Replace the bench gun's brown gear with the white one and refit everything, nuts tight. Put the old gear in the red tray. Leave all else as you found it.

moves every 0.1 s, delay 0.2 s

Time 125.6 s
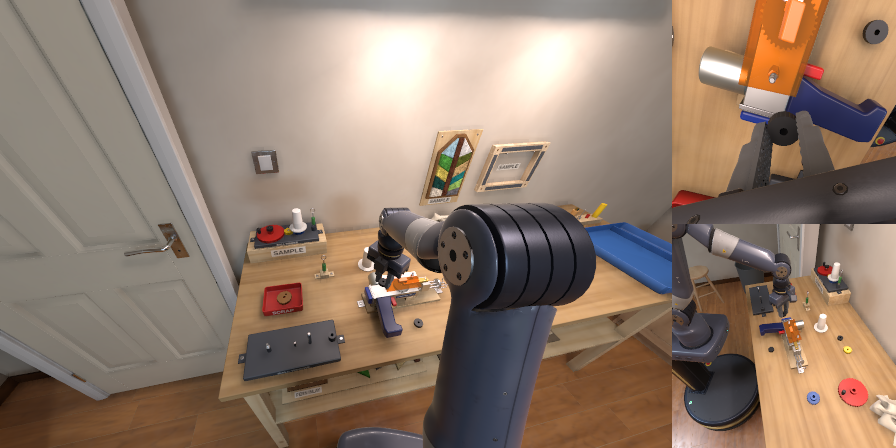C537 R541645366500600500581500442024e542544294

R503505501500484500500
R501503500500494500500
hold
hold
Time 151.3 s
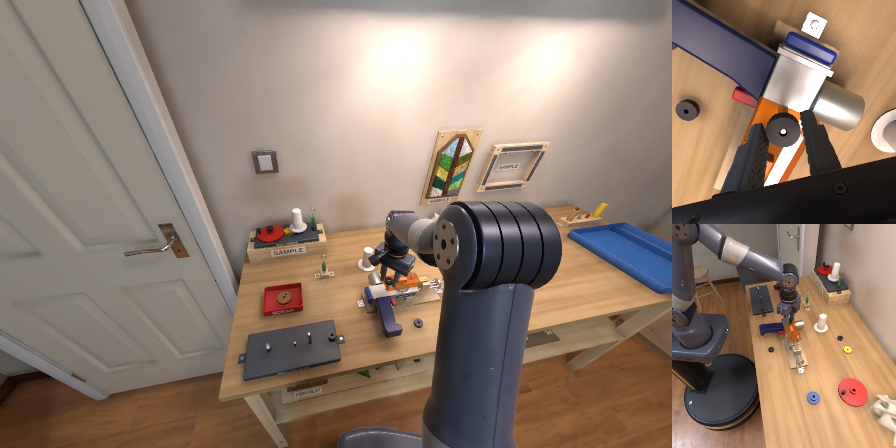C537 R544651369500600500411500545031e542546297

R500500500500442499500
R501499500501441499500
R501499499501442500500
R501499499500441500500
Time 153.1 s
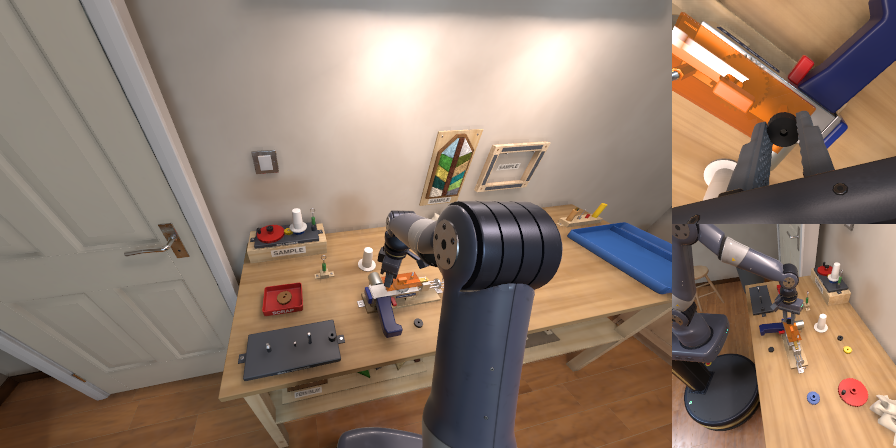C537 R544651369500600500440500420024e543547298

R501499499500550500500
R500499499499549500500
R500499499499549500500
R500499499500548501500
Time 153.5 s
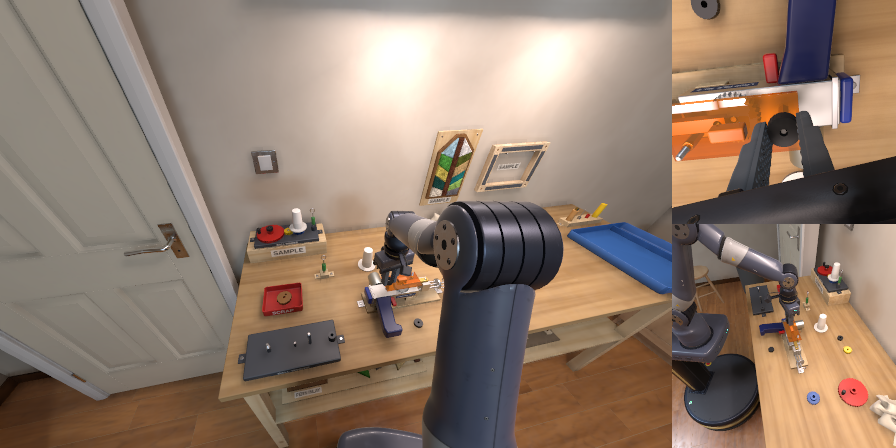C537 R544651369500600500402500482024e542546298

R500499499500543501500
R500499499500538501500
R500499499500535501500
R500499499500534501500
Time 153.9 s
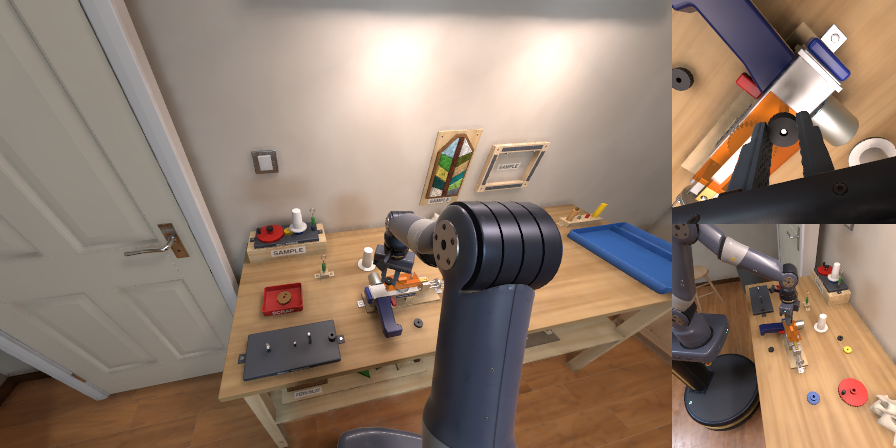C537 R544651369501600500409500542024e542546298

R500499499500533501500
R500499499500533501500
R500499499500494500500
hold
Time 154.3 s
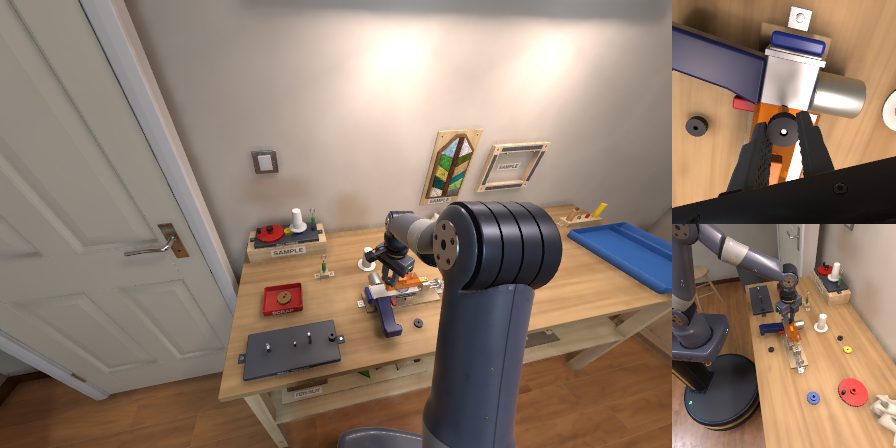C537 R544651369501600500447500585024e542546298

hold
hold
hold
R500499499500518500500
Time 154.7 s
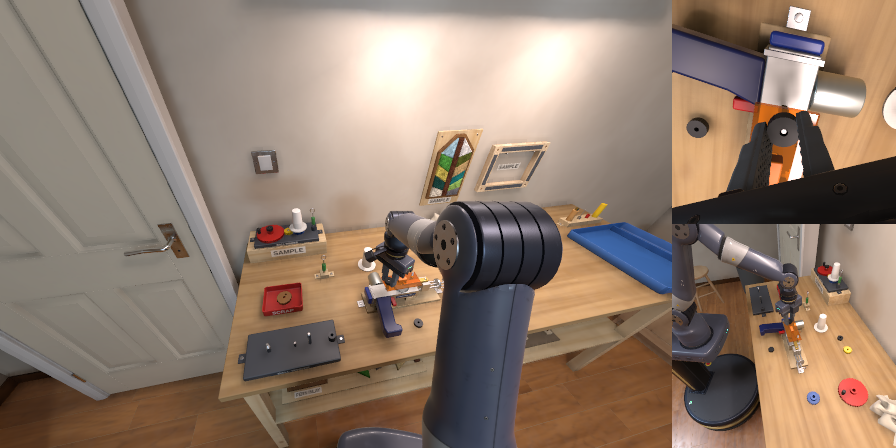C537 R544651369501600500438500579024e542546298

R500499499500534500500
R500499499500525500500
R500499499500510500500
hold
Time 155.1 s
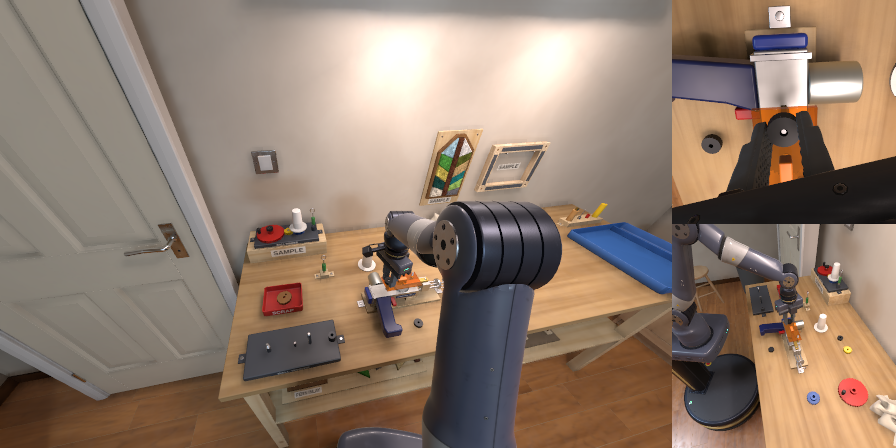C537 R544651369501600500464500593024e542546298

hold
R500499499500501500510
R500499499500501500509
hold
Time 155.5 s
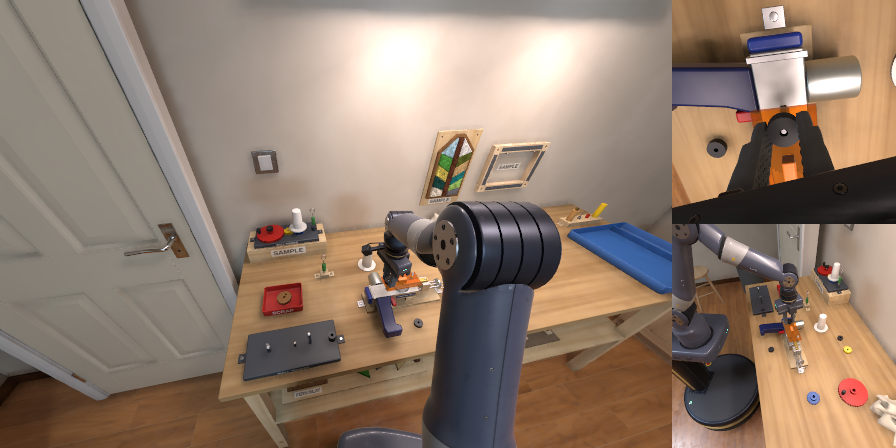C537 R544651369501600500466500594028e542546298

hold
R501499499
R501494499
R502489498500498500500
R506487494500488500503
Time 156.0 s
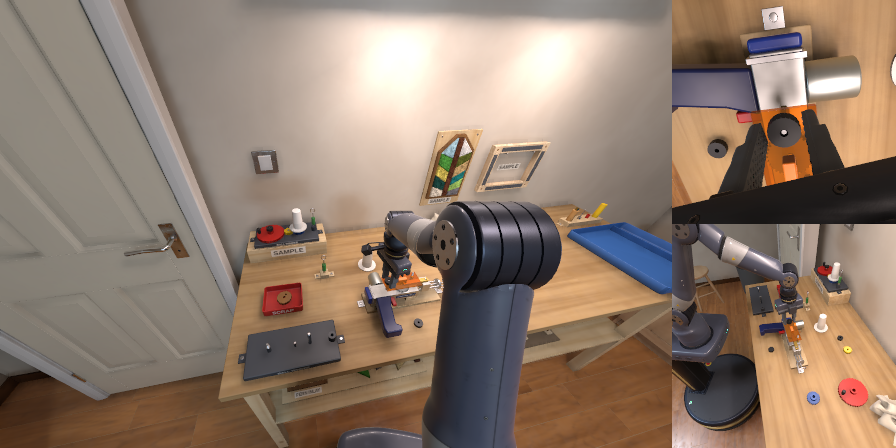C537 R544650369501600500467501594033e542546297

R512488488500476501500
R522492477500471501500
R531496468500470500500
R533502465500465500500
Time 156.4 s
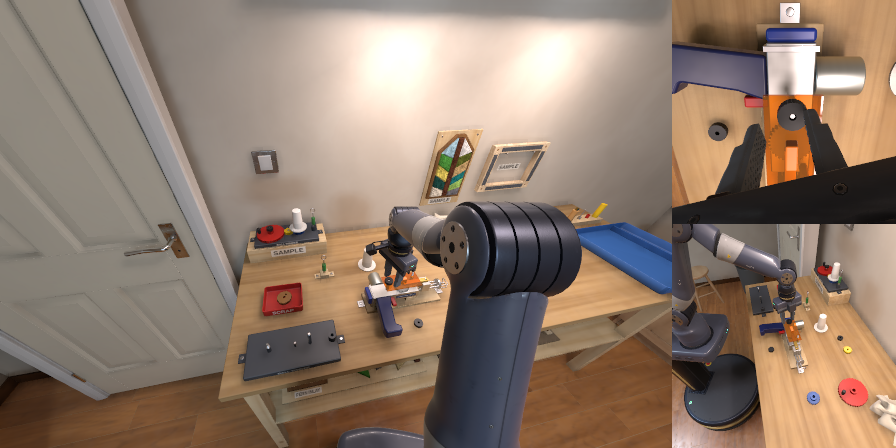C537 R548645365500600500445500583036e544543291

R531509467500459500500
R525521474500456500500
R519531481500455499500
R513537488500460499500
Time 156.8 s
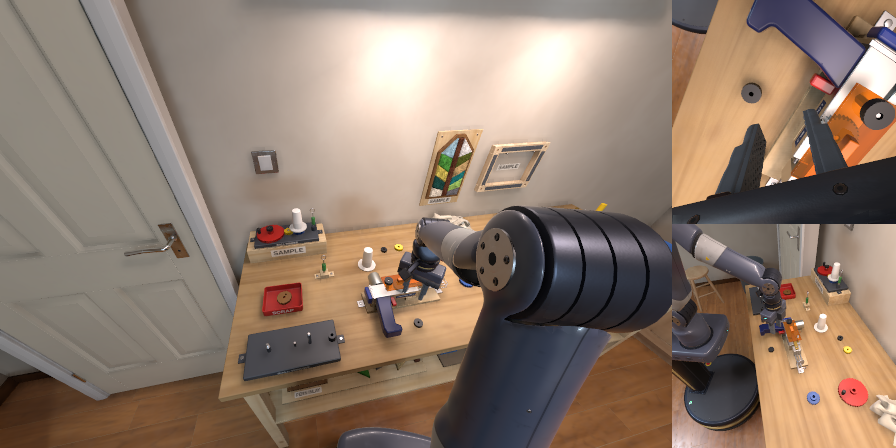C537 R561648350500600500409500541036e548540284

R507535493500468500500
R503526497500480500500
R500515499500491499500
R500507499500496499500
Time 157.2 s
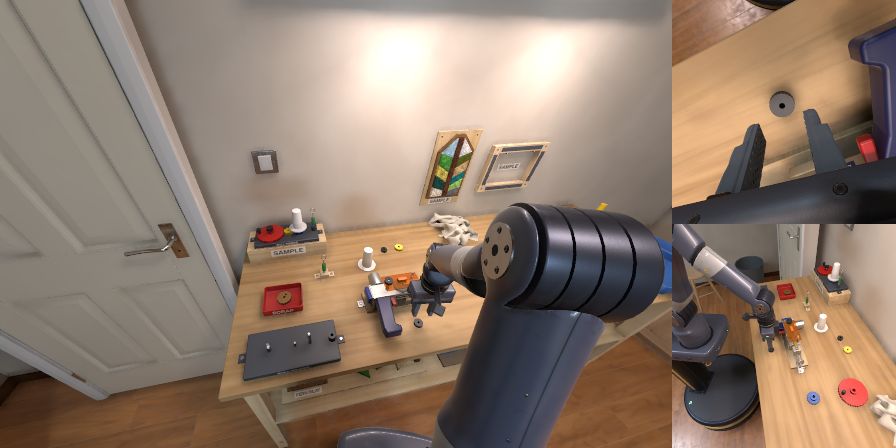C537 R566663346499600500401499488036e551543291

R500501499500499500500
hold
R500499500
hold
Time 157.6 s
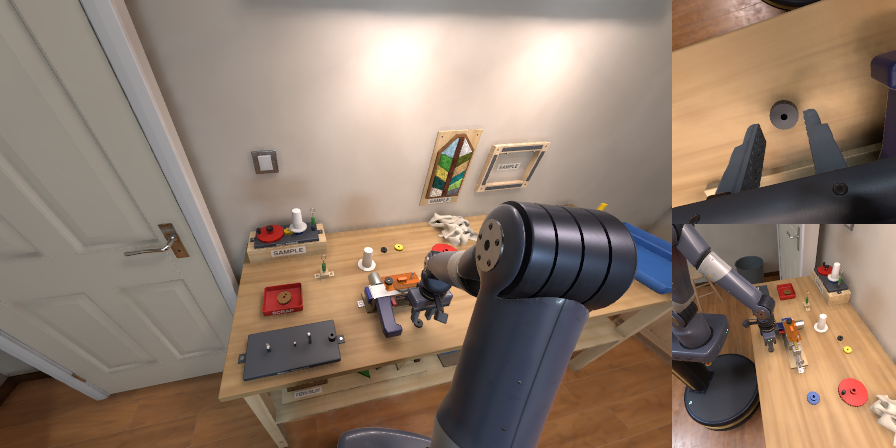C537 R566666346500600500402500482036e552544292

hold
R500503499
R500507500
R500512500500499500500
R501516500
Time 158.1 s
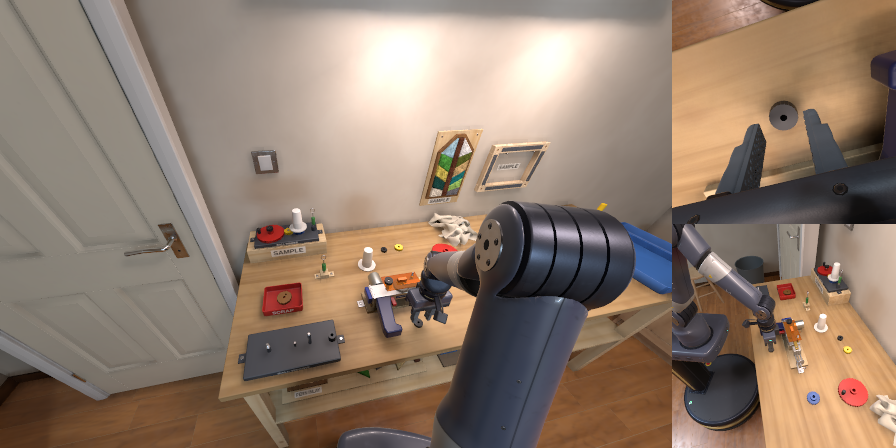C537 R566668346500600500402500482036e552545293

R501513499
R500508499
R500504499
hold
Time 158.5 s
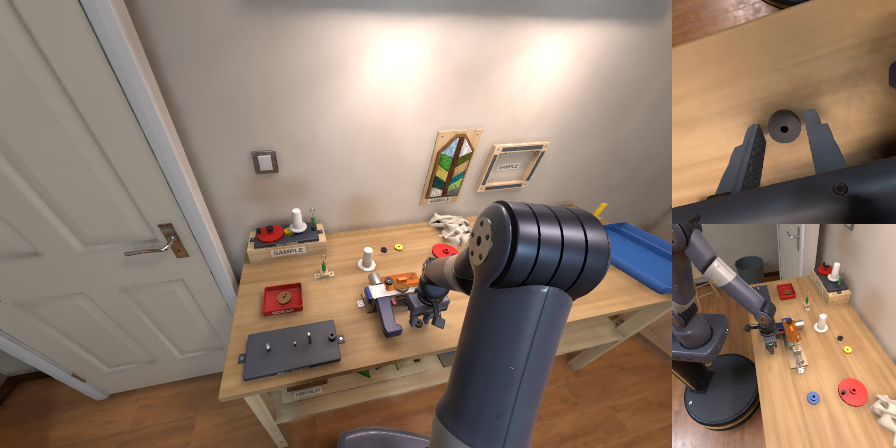C537 R566673346500600499402500481036e553547297

hold
R500499500501500500464
hold
R500500499500500500500
hold
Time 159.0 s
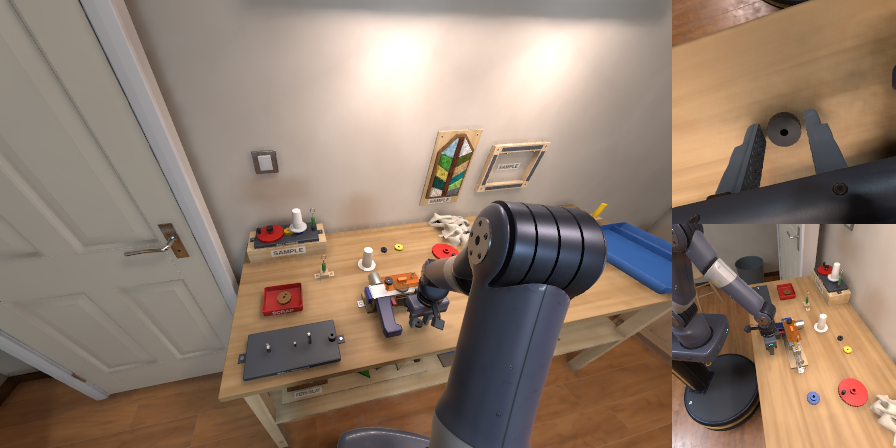C537 R566673346500600500402500481032e553547297

hold
hold
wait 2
R500494499
R500486499500497500500
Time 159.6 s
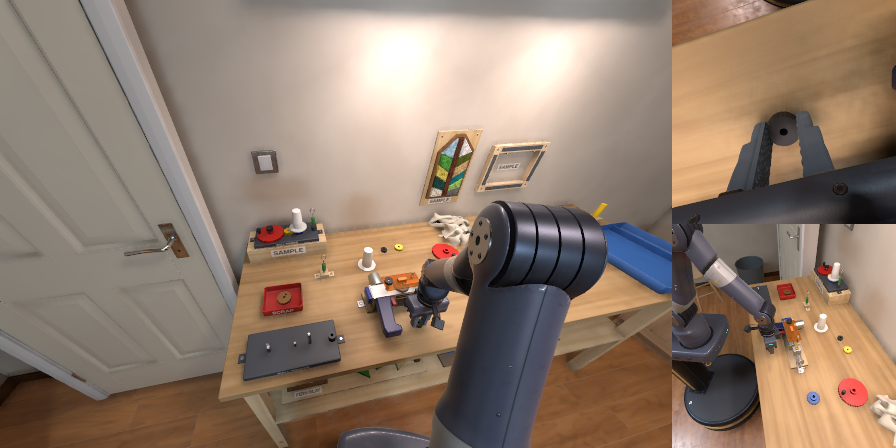C537 R566673346500600500402500481024e553547297

R501475501500483500500
R500467502500468500500
R500463504500458500500
R500463507500453500500
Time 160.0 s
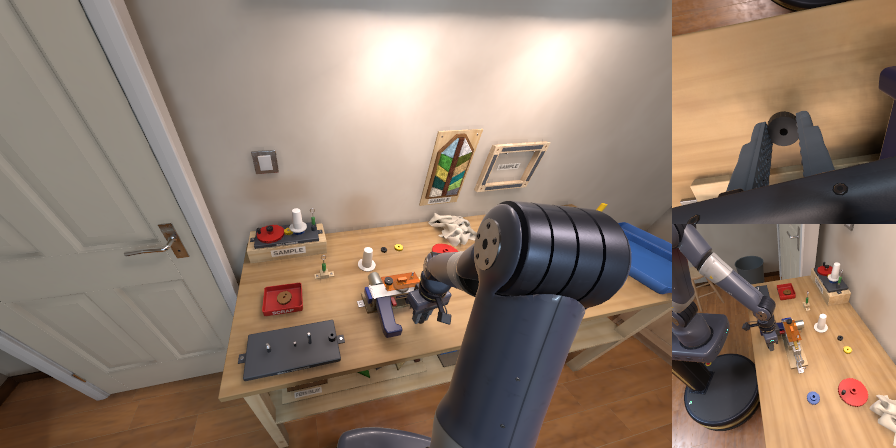C537 R566664346500600500410500457024e551543290

R500468510500451500500
R500473512500450500500
R500479516500450500500
R500485519500450500500
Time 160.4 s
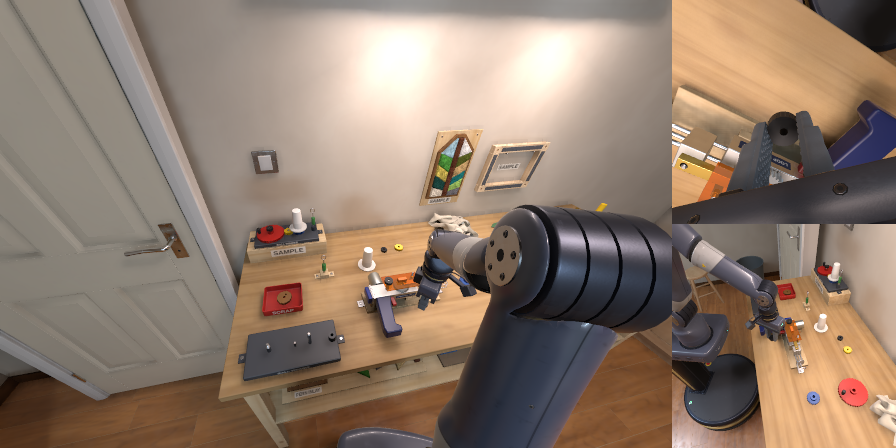C537 R566649351500600500462500407024e549541285

R500490523500449500500
R501494527501450500500
R500498536501453500500
R500500543501454500500
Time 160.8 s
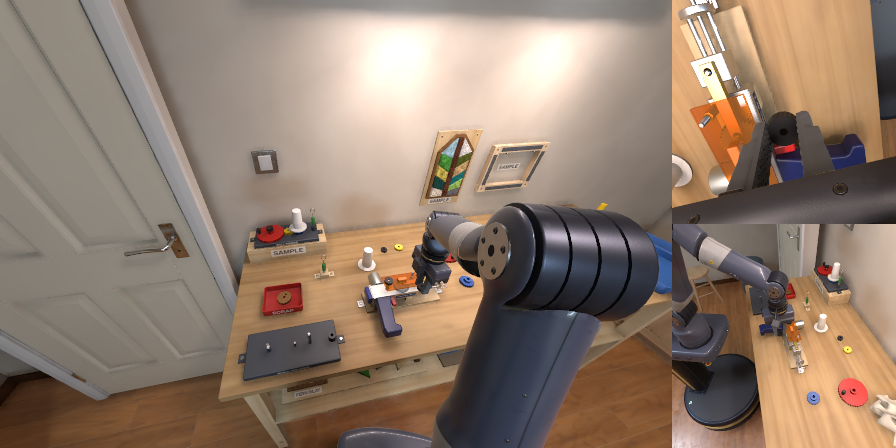C537 R566644361500600499536499407024e550543290

R500502535501457500500
R500503522501461500500
R500503511501473500500
R500504503501486500500
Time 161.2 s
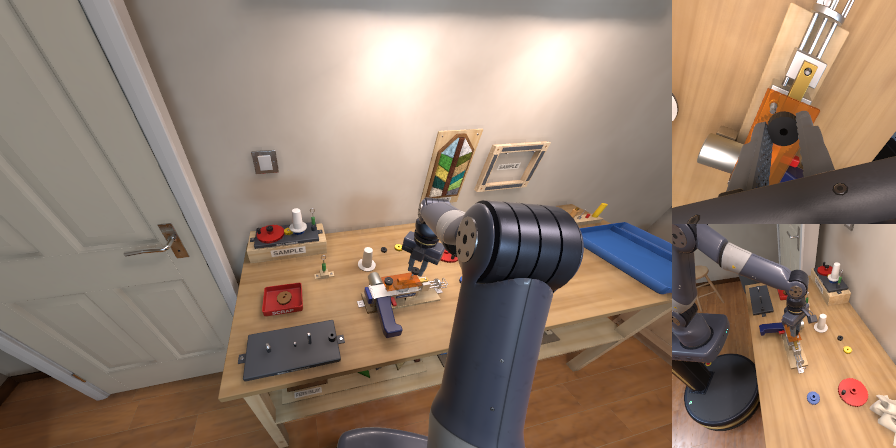C537 R566645376500600500586500449024e551549302

R500503499
R500501499500499500500
hold
hold
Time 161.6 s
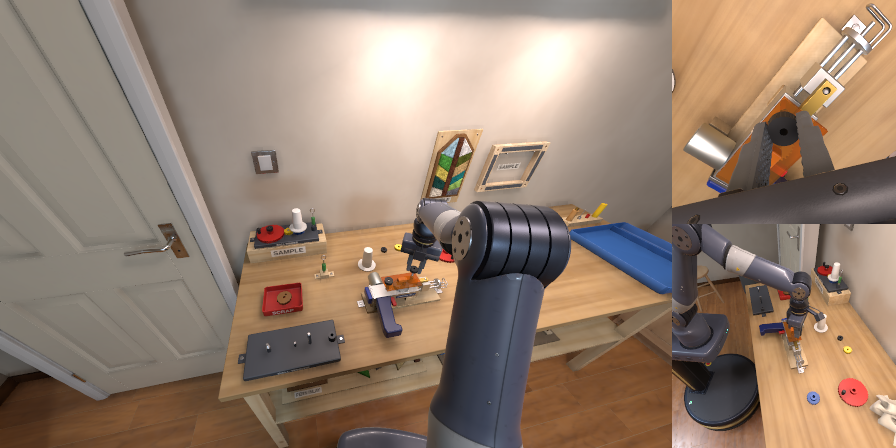C537 R566647377500600500592500460024e551550303

hold
R501500498
R501502498
R501503499
R500503499
R500503499
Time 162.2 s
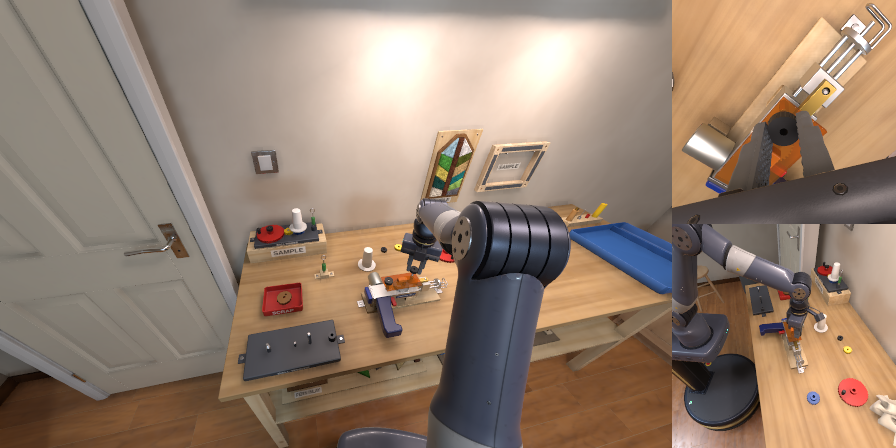C537 R566647377500600500592500460024e551550303

R500504499
R500504499
R500503499
hold
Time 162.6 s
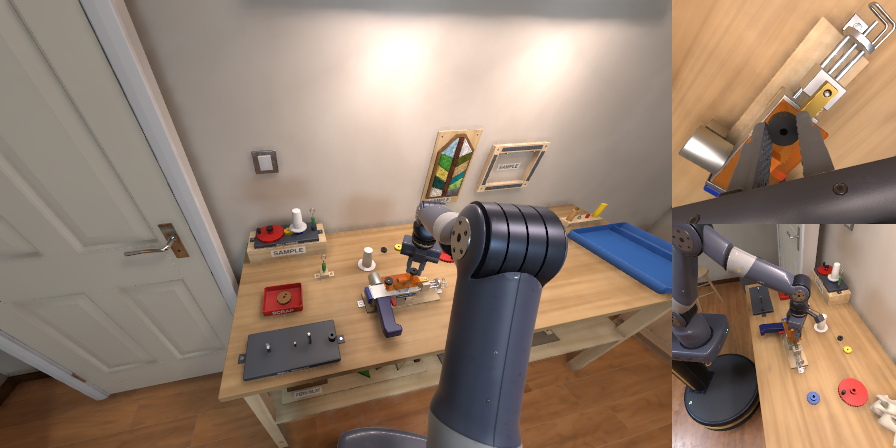C537 R566649377500600500592500460024e551551304

hold
R501501499500525500500
R501501499500550500500
R501501499500559500500
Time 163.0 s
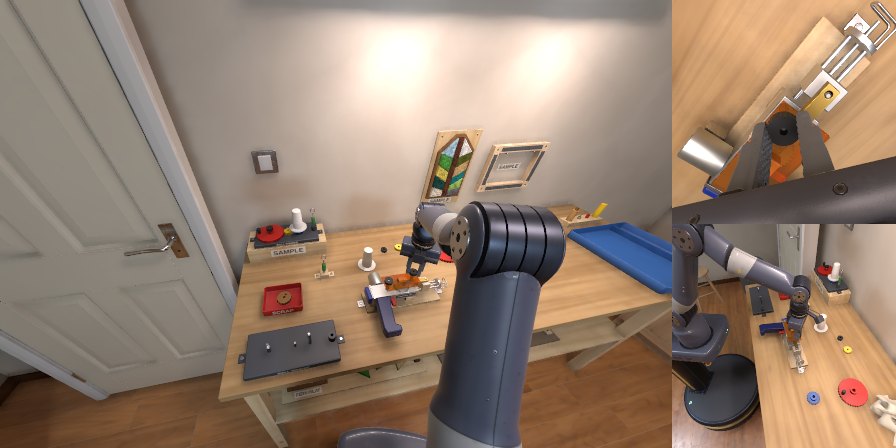C537 R566650377500600500585500447024e551551304

R501501499500559500500
R501501499500559500500
R501501499500559501500
R501501499500559501500
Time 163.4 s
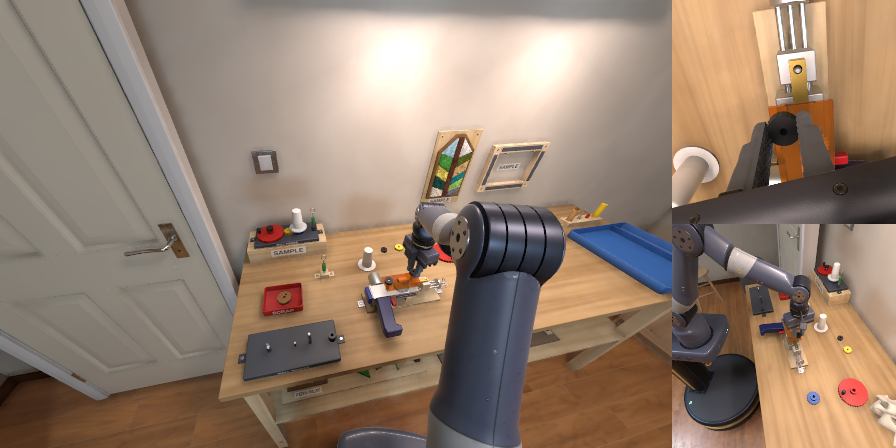C537 R566650377500600500512500401024e551551304

R501501498499559501500
R501501498499560501500
R501501498499560501500
R501501498499560501500
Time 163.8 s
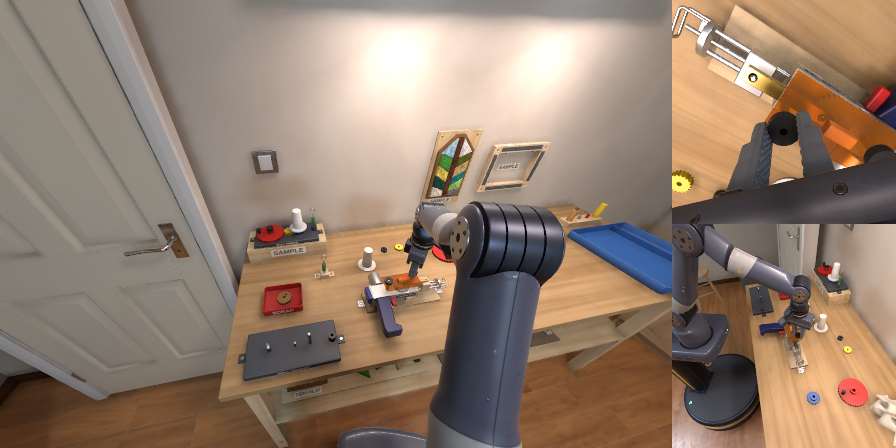C537 R566650377500600500430500428024e551551304

R500501498499560501500
R500501498500560501500
R500501498500560501500
R500501498500560501500
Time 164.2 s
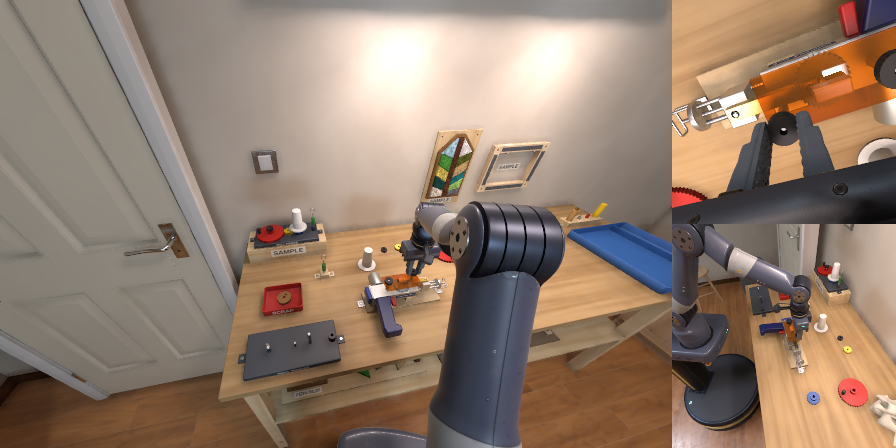C537 R566650377501600500400501510024e551551304

R500501498500559501500
R500501498500560502500
R500501498500560502500
R500501498500561501500
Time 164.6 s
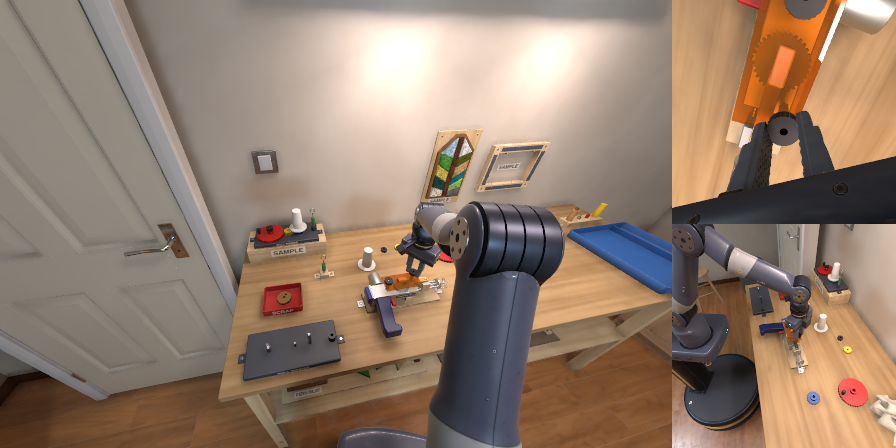C537 R566650377501600500446501584024e551551304

R500501498500560501500
R500501498500560501500
R500501499500559501500
R500501499500559501500
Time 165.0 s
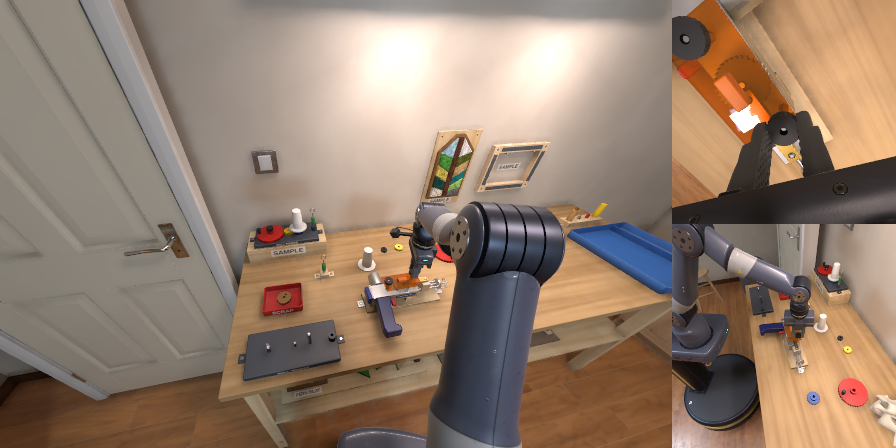C537 R566650377500600500533500594024e551551304

R500501499500561501500
R500501499500559501500
R500501499500555500500
R500501499500535500500
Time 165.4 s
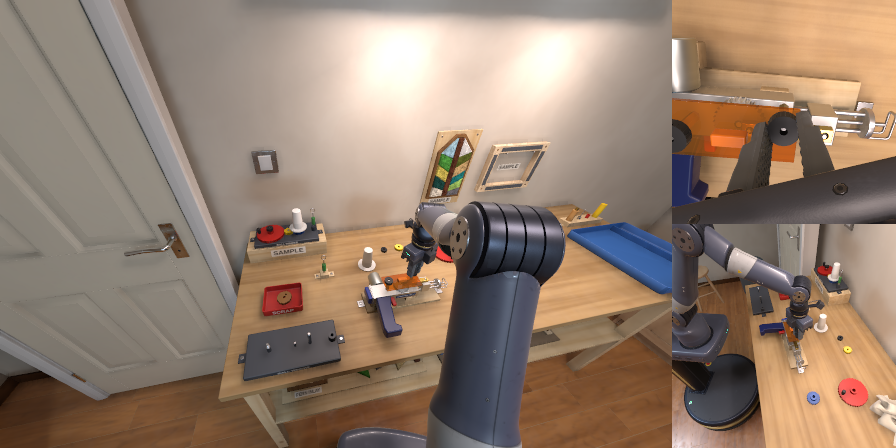C537 R566650377500600500594500534024e551551304

R500501499500513501500
hold
hold
R500499499500500500500
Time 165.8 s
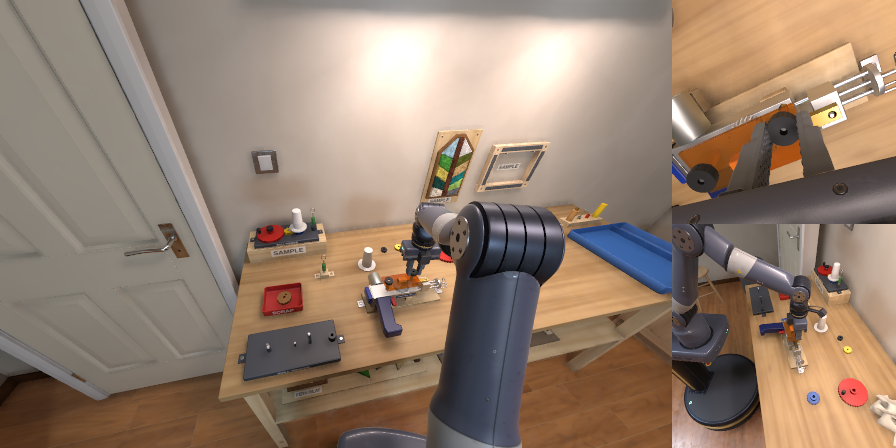C537 R566650377501600500600499503024e551551304

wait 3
R500500499500475500510
R500501499500450500507
R500501499500442500500
R500500499501441500500
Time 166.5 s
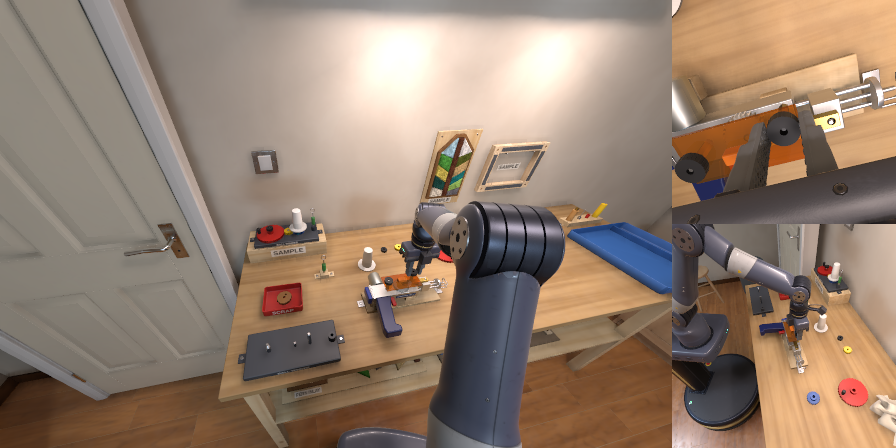C537 R566650377501600500592499539032e551551304

R501499499501442500500
R501499499500441500500
R500500499500441500500
R500500499500441500500
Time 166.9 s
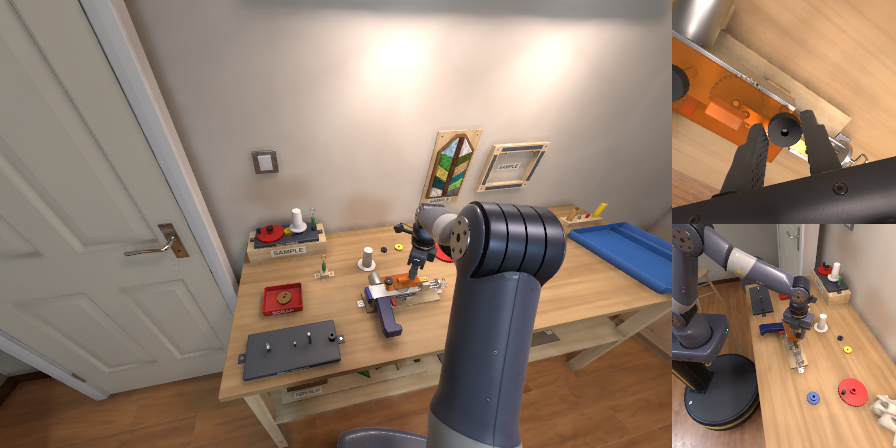C537 R566650377500600500527500596031e551551304

R500499499500441500500
R500499499500441500500
R500499499500441500500
R501500500501441500500
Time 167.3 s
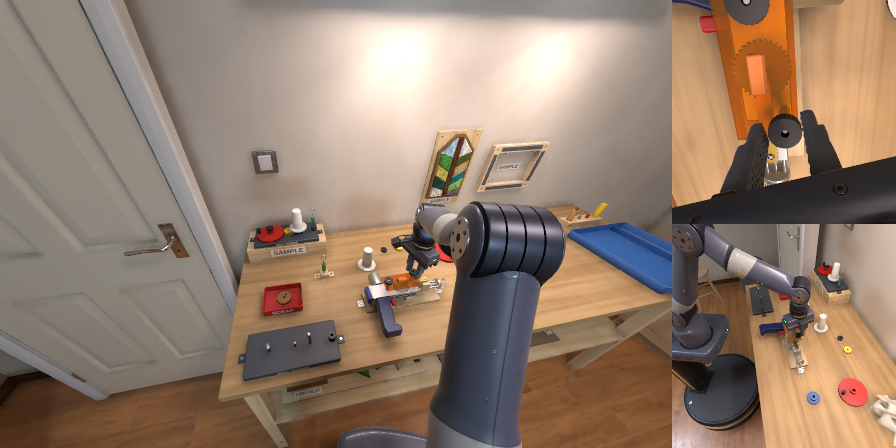C537 R566650377500600500442500581031e551551304

R501500500501441500500
R500499499500441499500
R500499499500441499500
R500499499500441500500
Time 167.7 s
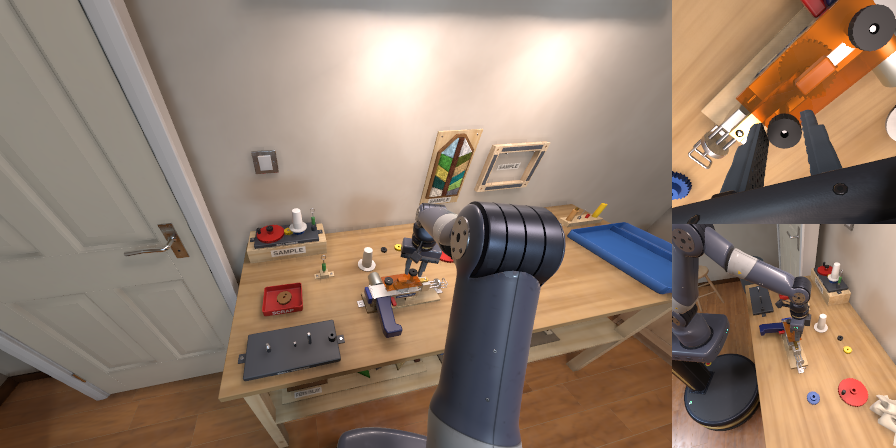C537 R566650377500600500400500505031e551551304

R500499499500441500500
R500500499501441500500
R500500499501441500500
R501499499500441500500
